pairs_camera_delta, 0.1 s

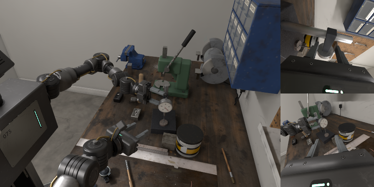R -3 134 742, 61 -22 76, 78 37 -51, 49. L 103 26 953, 83 33 -45, 0 -81 -58, 54. Camera 721, 0 -81 -58

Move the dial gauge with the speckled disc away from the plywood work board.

R: position x=+0 y=+0 z=+0 | L: position x=+17 y=+7 z=-9 rotation rx=+0.0 ry=-0.1 rz=-0.1 grip=-1
